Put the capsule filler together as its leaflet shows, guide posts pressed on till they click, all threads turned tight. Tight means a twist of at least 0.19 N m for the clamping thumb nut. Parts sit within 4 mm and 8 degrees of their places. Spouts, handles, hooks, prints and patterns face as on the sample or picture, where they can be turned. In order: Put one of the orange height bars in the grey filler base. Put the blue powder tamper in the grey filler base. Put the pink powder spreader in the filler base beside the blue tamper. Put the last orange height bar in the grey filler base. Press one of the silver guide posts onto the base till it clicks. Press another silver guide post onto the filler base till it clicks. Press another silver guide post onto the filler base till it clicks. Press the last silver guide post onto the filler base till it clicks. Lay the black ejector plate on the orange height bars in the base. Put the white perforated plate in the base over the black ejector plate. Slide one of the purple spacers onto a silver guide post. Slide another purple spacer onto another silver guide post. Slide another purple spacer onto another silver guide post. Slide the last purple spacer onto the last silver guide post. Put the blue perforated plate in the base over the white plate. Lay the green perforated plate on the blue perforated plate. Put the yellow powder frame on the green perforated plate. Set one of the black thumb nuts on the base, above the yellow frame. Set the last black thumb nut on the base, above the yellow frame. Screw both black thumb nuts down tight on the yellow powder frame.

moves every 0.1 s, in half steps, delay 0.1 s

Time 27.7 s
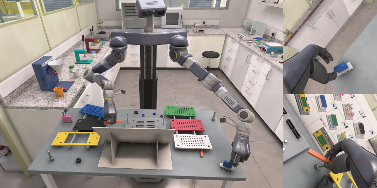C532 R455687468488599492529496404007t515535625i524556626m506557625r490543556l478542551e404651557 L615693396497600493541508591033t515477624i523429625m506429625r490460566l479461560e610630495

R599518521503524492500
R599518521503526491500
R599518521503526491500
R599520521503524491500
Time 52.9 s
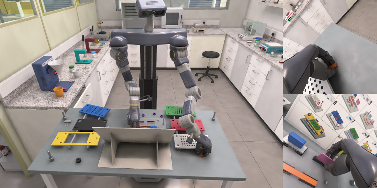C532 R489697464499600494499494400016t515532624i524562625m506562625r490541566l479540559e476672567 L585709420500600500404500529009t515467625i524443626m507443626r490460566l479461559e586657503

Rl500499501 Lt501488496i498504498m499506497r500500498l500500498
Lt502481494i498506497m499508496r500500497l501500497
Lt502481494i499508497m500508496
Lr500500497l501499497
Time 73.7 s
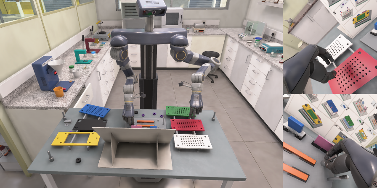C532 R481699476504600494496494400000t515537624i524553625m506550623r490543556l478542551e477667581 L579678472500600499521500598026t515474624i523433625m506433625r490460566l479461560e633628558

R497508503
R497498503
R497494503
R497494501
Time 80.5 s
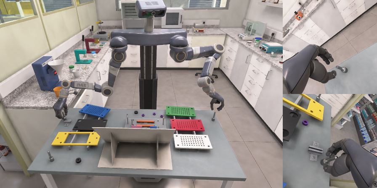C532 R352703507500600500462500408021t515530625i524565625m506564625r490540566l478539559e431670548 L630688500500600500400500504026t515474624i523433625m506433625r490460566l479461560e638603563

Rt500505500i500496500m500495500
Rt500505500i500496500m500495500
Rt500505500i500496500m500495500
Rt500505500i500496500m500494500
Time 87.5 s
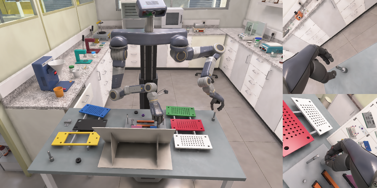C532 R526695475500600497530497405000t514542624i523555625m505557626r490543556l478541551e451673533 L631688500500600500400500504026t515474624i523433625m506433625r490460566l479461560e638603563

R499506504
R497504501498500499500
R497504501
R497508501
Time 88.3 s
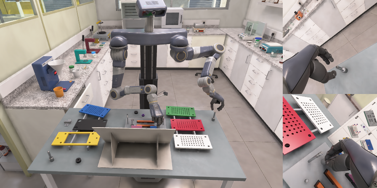C532 R526698475501600495531495405000t514542624i523554625m505556625r490543556l478541551e451674537 L631688500500600500400500504026t515474624i523433625m506433625r490460566l479461560e638603563

R497498501
Rm501490495
Rt502514495i498495498m501493497
hold
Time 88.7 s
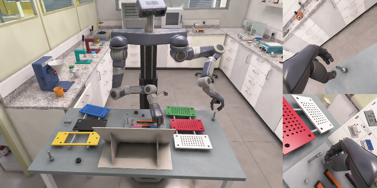C532 R526698475500600495531496405000t515542624i524554625m506556625r490543556l478541551e451674537 L631688500500600500400500504026t515474624i523433625m506433625r490460566l479461560e638603563

hold
hold
R499500502
R499506502
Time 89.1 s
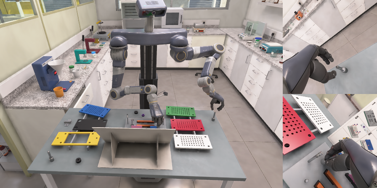C532 R526698475500600495531495405000t516542624i524555625m506557625r490543556l478541551e451674537 L631688500500600500400500504026t515474624i523433625m506433625r490460566l479461560e638603563

R499514502
R497522501
R497530501
R497536501
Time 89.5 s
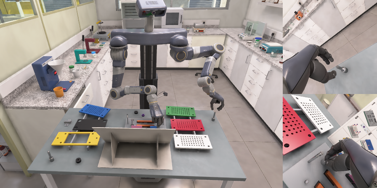C532 R526699475501600493531493405000t515541625i523554624m506556624r490543556l478541551e451674539 L631687501500600500400500504026t515474624i523433625m506433625r490460566l479461560e638603563

R498540499
R498542499
R498540499
R497530501
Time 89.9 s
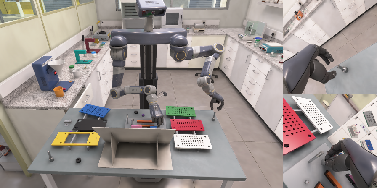C532 R526699475502600492531492405000t515540625i523553624m506555624r490543556l478541551e451674539 L630687501500600499400500504026t515474624i523433625m506433625r490460566l479461560e638603563

R497518503
R497508503506500502500
R499498504
R499496504
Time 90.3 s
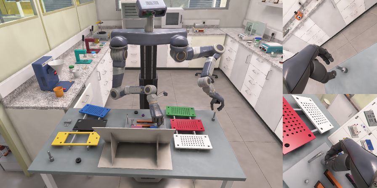C532 R526698475500600495531495405000t516541625i523554625m506556625r490543556l478541551e451674538 L631688500500600500400500504026t515474624i523433625m506433625r490460566l479461560e638603563

R497494503
R497494501
hold
hold
R497498501
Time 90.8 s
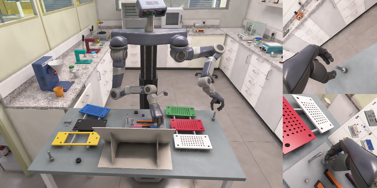C532 R526698475500600496531496405000t516542624i523555625m506557626r490543556l478541551e451674537 L631688500500600500400500504026t515474624i523433625m506433625r490460566l479461560e638603563

Rt501514495i499494498m499491496
hold
hold
hold
hold
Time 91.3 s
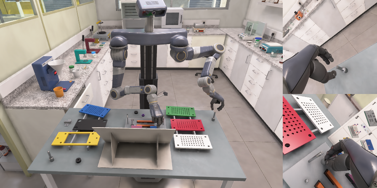C532 R526698475501600495531495405000t516542625i524554625m505556626r490543556l478541551e451674538 L631688500500600500400500504026t515474624i523433625m506433625r490460566l479461560e638603563

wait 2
Rt501514494m500493496
Rt501511495i499497498m500495497r500500501l500500501 L496502499500506500500
R497496501t500500498i500504500m501502499r500499502l501499503 L495504496500512500500
Rt499489500i501510501m501508500r500498506l501498507 L496506494500520500500
Rt499486500i501511501m501509500r500498509l500499504 L494512493500522500500
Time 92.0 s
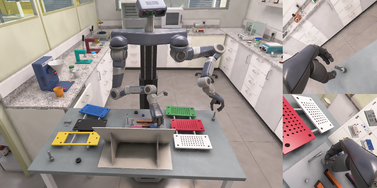C532 R526698475501600495531495405005t516539624i524558625m506559625r490542559l479540554e451674538 L630689499500600500401500513026t515474624i523433625m506433625r490460566l479461560e637602563

Rt499486500i499509500m500509500l500499503 L495528496498516499500
Rt500493500i499504500m500504500l500500502 L496544499498510499500e499526491
L497548501e500530489
L497544501e499532491
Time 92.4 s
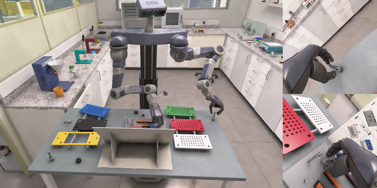C532 R526698475501600495531495405026t515527624i524567625m506567625r490540566l478539558e451674537 L630697498500600500402500521026t515474624i523433625m506433625r490460566l479461560e637607562

Rl500500501 L497534501e499524491
L497524501e498518493
L499512504
Rl501500501 L499502504
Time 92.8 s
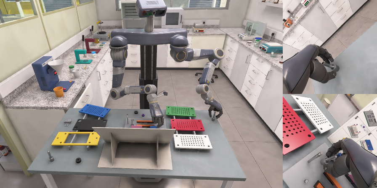C532 R526698475501600495531495405025t515527624i524567625m506567625r490541566l478539559e451674538 L630703498500600500402500521026t515474624i523433625m506433625r490460566l479461560e637611561

R499498504
Lt500496500i500503500m500504500
Lt500495500i500504500m500505500
Lt500495500m500505500
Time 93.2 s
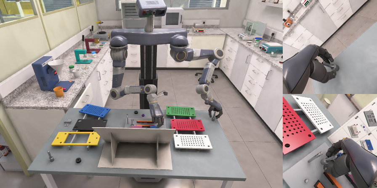C532 R526698475501600495531495405025t515527624i524567625m506567625r490541566l479539559e451674538 L630703498500600500402500521021t515471624i523435625m506436625r490460566l479461560e637611561

Lt500496500i500504500m500505500
Lt500496500i500504500m500505500
Lt500496500i500504500m500505500
Lt500496500i500504500m500505500
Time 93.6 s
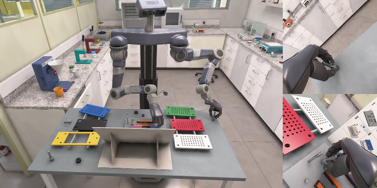C532 R526697475501600495531495405025t515527624i524567625m506567625r490541566l479539560e451674538 L630703498500600500402500521011t515466624i523439625m506442625r490460566l479461560e637611561

Lt500496500i500504500m500505500
Lt500501500i500504500m500500499
Lt500500499i500505500m500499499
Li500505500
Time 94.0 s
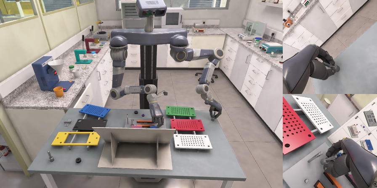C532 R526698475501600495531495405025t515527624i524567625m506567625r490541566l479539560e451674538 L630703498500600500402500521007t515466625i523444625m506443625r490460566l479461560e637611561

Li500505500
Lt500497500i500501500m500501500
Lt501492498i499501499m500503499r500500498l500499498
Lr500500497l501500497
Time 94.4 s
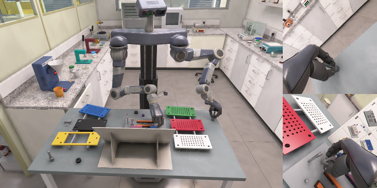C532 R526697475501600495531495405025t515527624i524567625m506567625r490541566l479539560e451674538 L630703498500600500402500521005t515465624i524446626m506443625r490460566l478461559e637611561

Li499502498
Lt501493498i499504498m500503498r500500497l501499497
Lt501493498i499505498m500504498r500500497l501499497
hold
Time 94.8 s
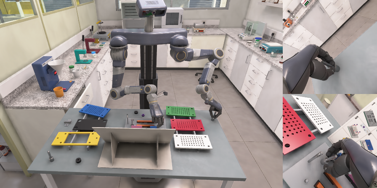C532 R526698475501600495531495405025t515527624i524567625m506567625r490541566l479539560e451674538 L630703498500600500402500521003t515463623i523445625m506445624r490460562l479460555e637611561

Lt501495499m500501500r500500497l500500498
Lt501493498i499506498m500501500l500500498
Lr500499497l500500498
L497498501t501492498m500503499l500499498
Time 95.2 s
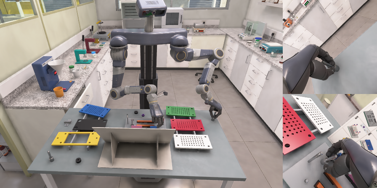C532 R526697475501600495531495405025t515527624i524567625m506567625r490541566l479539560e451674538 L630703498500600500402500521002t515463624i523446625m506445624r490460559l479460553e637611561

Li499506498
Lt502491498i499507498r499499499
Lt502491497m499503499r499499499l500499499
Lt502490497i498508498m499504499
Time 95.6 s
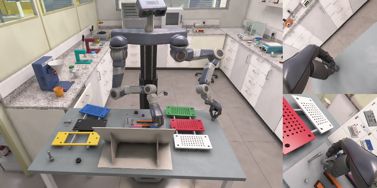C532 R526697475501600495531495405025t515527624i524567625m506567625r490541566l479539560e451674538 L630703498500600500402500521001t515462624i524446626m506446624r490458557l478459551e637611561

R497488501 L496488500t502489497i498508497r500499499
R497464501 L488468498500502500500i498509497
R486440497500502500500 L471456485500504500500t502488496r500499499
R467424492500506500500 L447452470500508500500m500504499e506494460
